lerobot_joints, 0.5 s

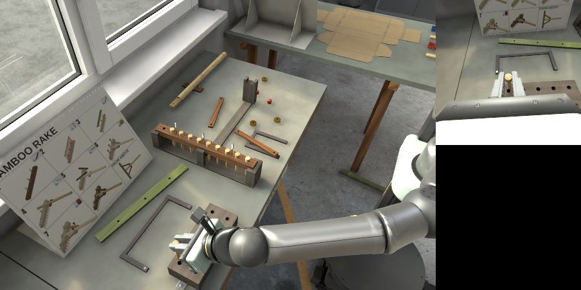R joints 8 80 -73 52 34 42 50, 636 -546 136, 2 -79 -62, -100 -3 0, 14. Torso joints 475. Camera 932 -272 878, -61 -34 -72, -48 88 0
{"j1.pos": 7.9, "j2.pos": 79.7, "j3.pos": -73.3, "j4.pos": 52.2, "j5.pos": 34.3, "j6.pos": 42.3, "j7.pos": 49.7, "grip.pos": 12, "t1.pos": 475.2}

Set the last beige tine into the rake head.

{"j1.pos": 14.4, "j2.pos": 67.8, "j3.pos": -60.9, "j4.pos": 66.6, "j5.pos": 39.4, "j6.pos": 24.2, "j7.pos": 21.7, "grip.pos": 0, "t1.pos": 475.5}
